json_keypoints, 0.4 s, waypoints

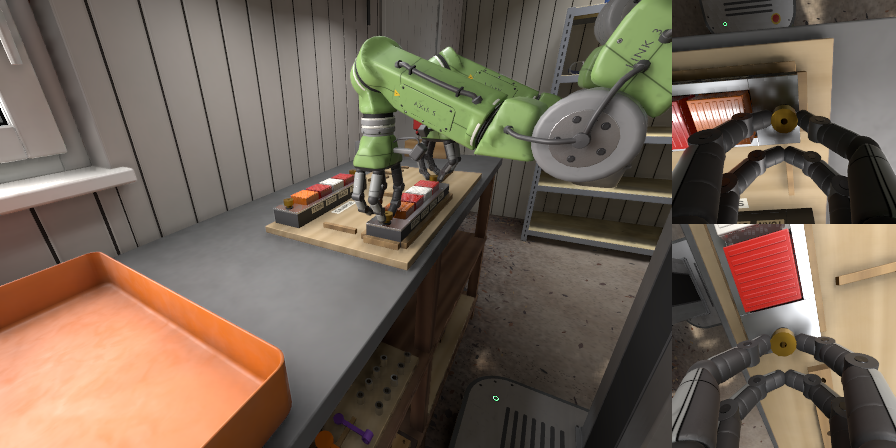R 381 -163 928, 0 0 -100, 98 -22 0, 18, tips 19 -17 147, 18 17 147, -18 6 143, -18 -6 143. L 406 143 927, 0 0 -100, 11 99 0, 18, tips 19 17 147, 18 -17 146, -18 -5 142, -18 6 142. Base. Camera 156 652 1152, 52 -75 -40, -83 -55 -6
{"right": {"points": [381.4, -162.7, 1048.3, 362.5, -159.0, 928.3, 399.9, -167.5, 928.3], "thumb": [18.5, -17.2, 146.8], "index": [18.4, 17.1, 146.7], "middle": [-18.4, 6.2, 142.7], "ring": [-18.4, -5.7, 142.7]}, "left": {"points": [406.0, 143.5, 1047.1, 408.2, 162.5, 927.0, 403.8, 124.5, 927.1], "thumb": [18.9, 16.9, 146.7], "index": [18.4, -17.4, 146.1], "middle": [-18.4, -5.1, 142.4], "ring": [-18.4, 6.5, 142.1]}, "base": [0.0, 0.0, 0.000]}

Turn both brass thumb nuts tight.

{"right": {"points": [385.0, -163.5, 1048.7, 363.6, -163.1, 928.8, 406.0, -165.1, 928.7], "thumb": [18.5, -19.6, 146.9], "index": [18.4, 19.9, 146.8], "middle": [-18.4, 8.9, 142.9], "ring": [-18.4, -8.5, 143.0]}, "left": {"points": [406.6, 146.1, 1047.8, 405.2, 167.0, 927.8, 407.9, 125.2, 927.8], "thumb": [18.9, 19.2, 146.8], "index": [18.4, -19.4, 146.4], "middle": [-18.4, -8.0, 142.7], "ring": [-18.4, 9.4, 142.5]}, "base": [0.0, 0.1, 0.000]}
